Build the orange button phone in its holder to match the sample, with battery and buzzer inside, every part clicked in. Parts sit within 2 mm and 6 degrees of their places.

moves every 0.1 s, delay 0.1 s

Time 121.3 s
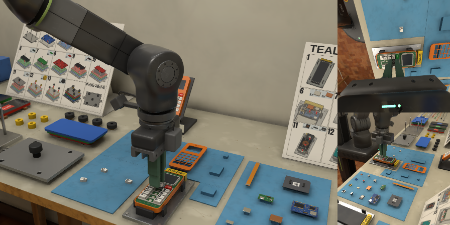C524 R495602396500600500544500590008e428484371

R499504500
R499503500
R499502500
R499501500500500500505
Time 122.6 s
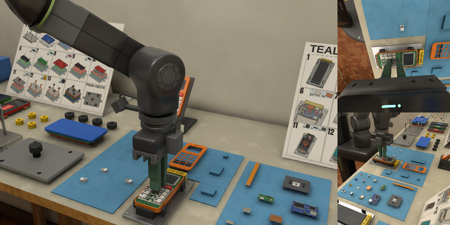C524 R495603394500600500544500590013e429484371

R498508498
R499506499
hold
hold
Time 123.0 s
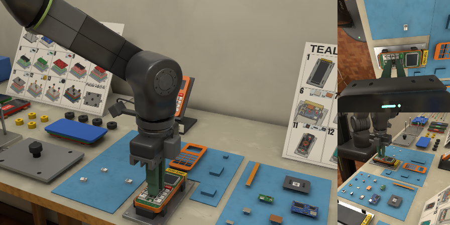C524 R494605393501600500544500590013e429484371

R499498500
R497493500
R489492505500498500500
R478495510500495500504
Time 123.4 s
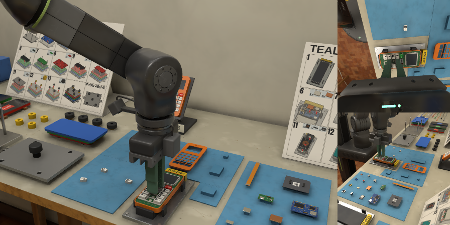C524 R494603393500600500543500590013e428484370

R466499517500493500500
R458501521500491500500
R454503522500490500500
R454506522500490500500
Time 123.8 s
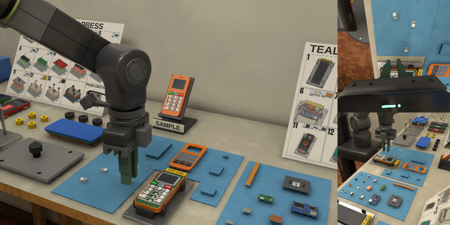C524 R478603401500600500532500595017e420482369

R455509522501490501500
R457510522501491501500
R463510518500492500500
R472508514500494500500
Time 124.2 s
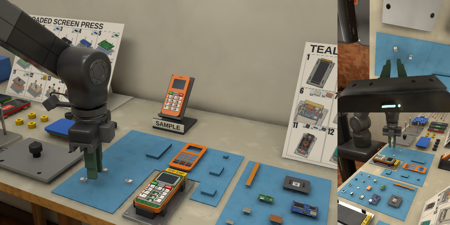C524 R459607410500600500519500598017e412481370

R485505508501497501500
hold
hold
hold
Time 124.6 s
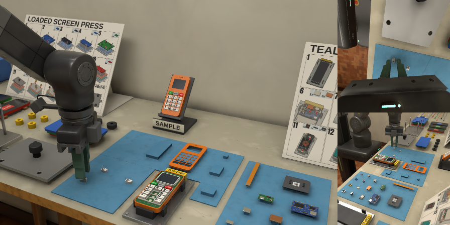C524 R454609413500600500515500599017e410481371

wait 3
R500500500
hold
hold
R500505499500499500500
R500510499500498500500
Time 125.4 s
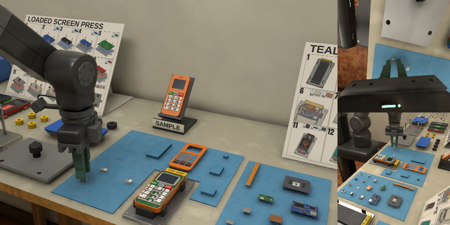C524 R454609413500600500514500599017e411481371

R500508500
R500503500500500500491
hold
hold
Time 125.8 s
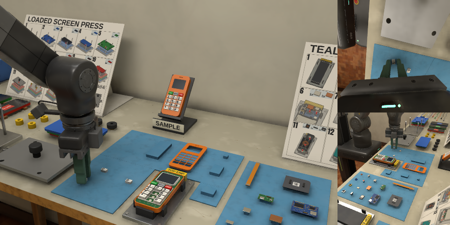C524 R454612413500600500513500599017e412481374

hold
R500499500500500500497
R499495500
R500491499500498499500
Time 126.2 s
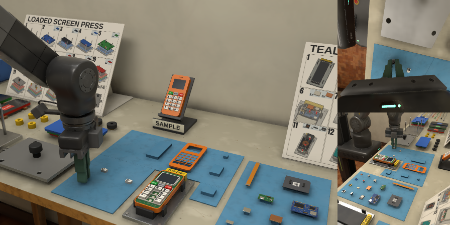C524 R454612413500600500513500599008e412481374

R505491497500489499504
R510493494500478500500
R517494491500467500500
R521493489500459500500
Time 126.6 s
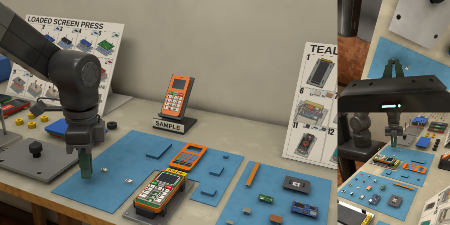C524 R457608412500600500489500599008e411481371

R522493489499456500500
R522493488499455500500
R522494488500454500500
R522494489500454499500
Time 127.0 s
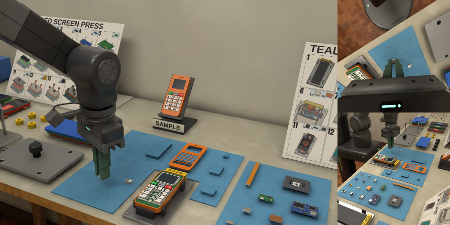C524 R467605407499600500430499571008e414481369

R522495489500454499500
R522496488500454500500
R523496488500454500500
R522496488500454499500
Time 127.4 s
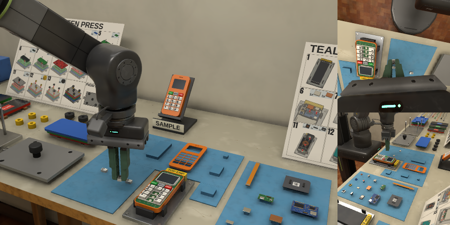C524 R477603401499600501400499509008e418481369

R522497489500455499500
R522498489499455499500
R522498489500454499500
R521499489500455500500
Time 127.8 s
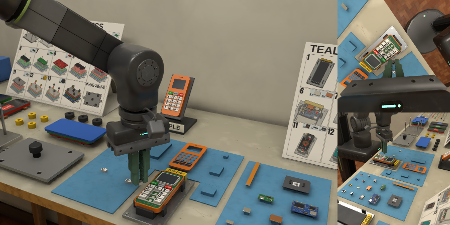C524 R487602397500600500417500444008e423482370

R518500490500463500500
R513500493500473499500
R506500496500485499500
R501500499
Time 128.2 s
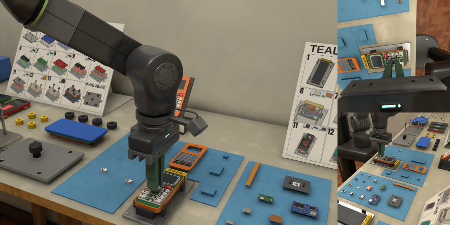C524 R495603393500600500456500410008e428484370

hold
hold
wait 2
R499501500
R499503500
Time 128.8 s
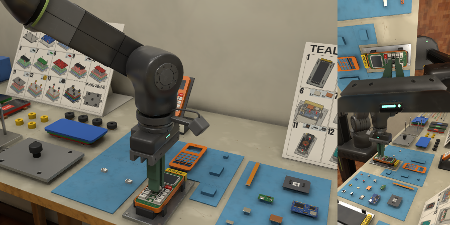C524 R495603393500600500456500410008e428484370

R499504500
R499504500
R499503500
R499501500500500500514
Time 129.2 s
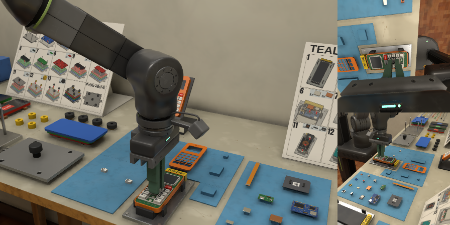C524 R495605393500600500456500410008e429484371

R499500500500500500505
hold
hold
hold
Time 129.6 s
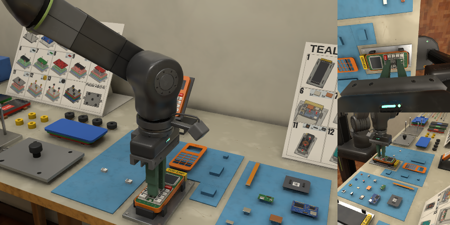C524 R495605393500600500456500410022e429484371

hold
hold
R499497500
R499495499
R497496495
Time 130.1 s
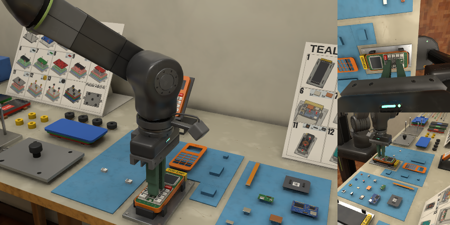C524 R495604393500600500456500410013e429484371

R495499491
R496505493
R498509498
R499507500
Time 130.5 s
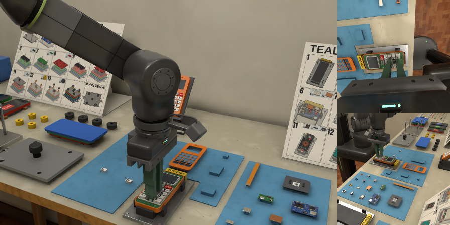C524 R493604390500600500456500410013e428484369

hold
hold
R499498501
R498493502
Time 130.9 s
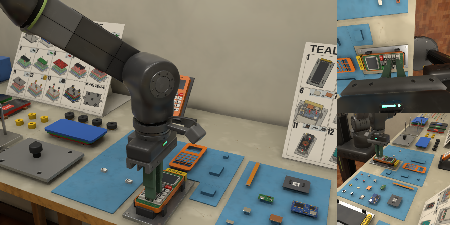C524 R493605390501600500456501410013e428484370

R495491508
R489494515500500500504
R484499523
R480504529
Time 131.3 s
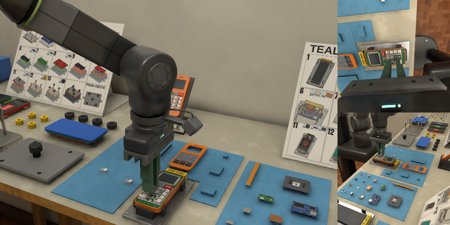C524 R491602394500600500456500410013e425483369

R479510531
R479514530
R482513525
R487509518
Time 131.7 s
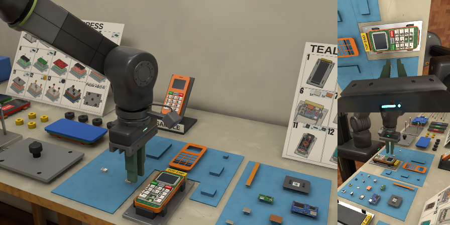C524 R481607408500600500456500410017e424484376

R493505510
hold
hold
hold
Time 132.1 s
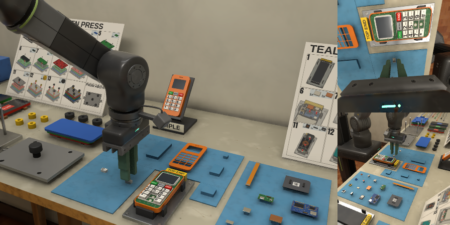C524 R479609412500600500456500410017e424484378

hold
R499505499
R499510499
R499508500
hold
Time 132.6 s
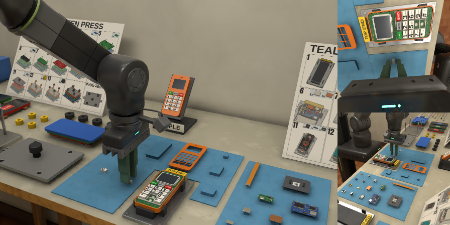C524 R479612412500600500456500410017e425485379

hold
R499499500500500500491
hold
R500500499
R500500499
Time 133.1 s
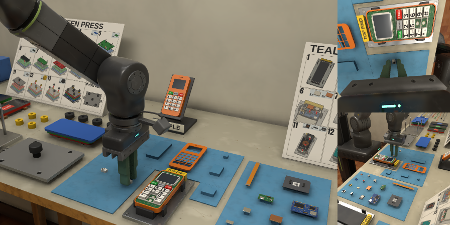C524 R479612412500600500456500410008e426485379

R499499500500500500497
R499495500
R500490498
R504488492
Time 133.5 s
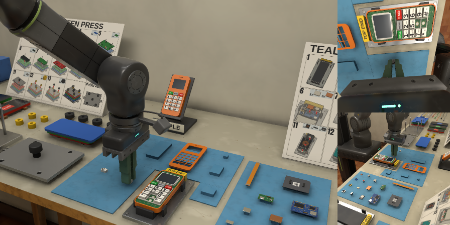C524 R479612412500600500456500410008e425485379

R509488485
R515485476
R519482470
R520485468
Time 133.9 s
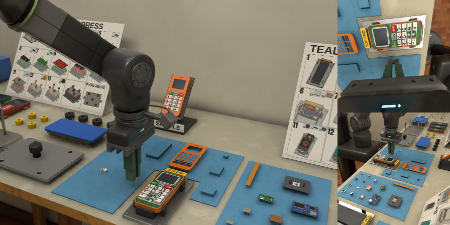C524 R483606406500600500456500410008e424484374

R520490470
R516497475
R512503481
R506503490
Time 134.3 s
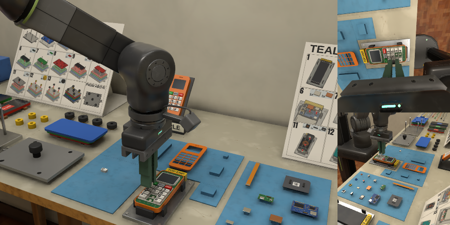C524 R491602393499600500456500410008e425483369

R502501497
hold
hold
hold
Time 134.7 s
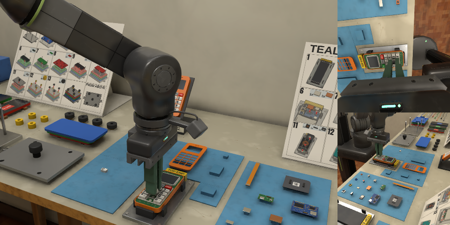C524 R493603390500600500456500410008e427483369

hold
R498499500
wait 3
R499502500
R499503500
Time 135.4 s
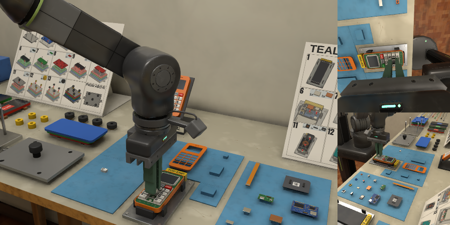C524 R493602390500600500456500410008e427483369

R499504500
R499504500
R499503500
R499501500500500500505
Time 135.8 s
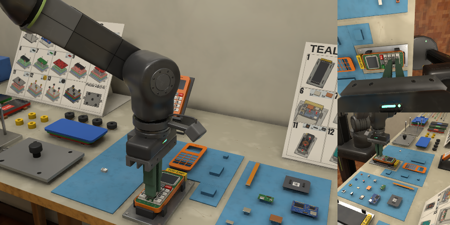C524 R493604390500600500456500410008e428484369

hold
R499500500
hold
hold
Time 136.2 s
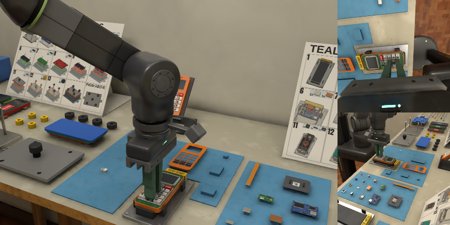C524 R493605390500600500456500410013e428484370

R499497500
R499495499
R497496495
R495499491
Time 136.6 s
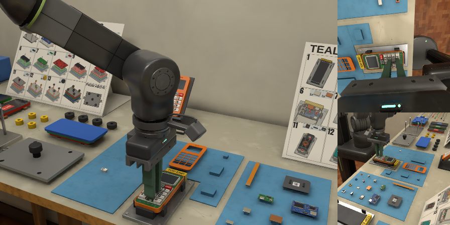C524 R493604390500600500456500410013e427483369

R496505493
R498509497
R500506500
hold
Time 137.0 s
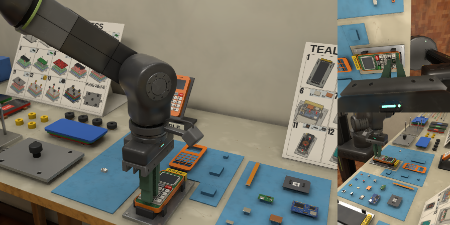C524 R492605388500600500456500410013e427483368

hold
R500498500
R498492502500502500500
R492492509500511499500
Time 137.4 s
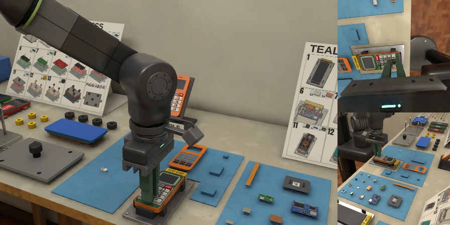C524 R492604388500600500455500410013e427483368

R484496518500523500509
R477499529500536500500
R471501536500546500500
R468504538500549500500
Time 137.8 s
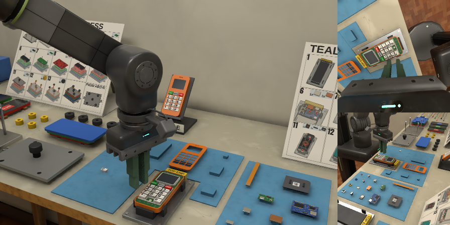C524 R484603398500600500423500436013e422482369

R468506539500550500500
R468509539501550501500
R469510537501549501500
R474510531500541500500
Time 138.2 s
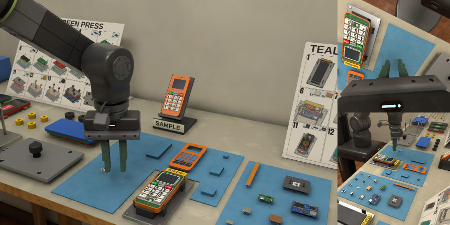C524 R470606415500600500400500507022e418482374

R481509523500530500500
R490505513501517500500
hold
hold
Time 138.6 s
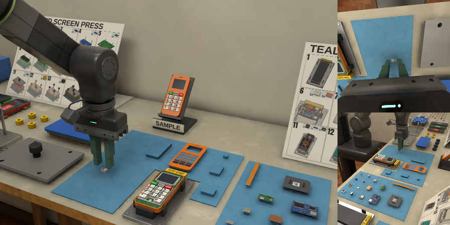C524 R464609423501600500410501543022e417483380

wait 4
R500499499
hold
hold
hold
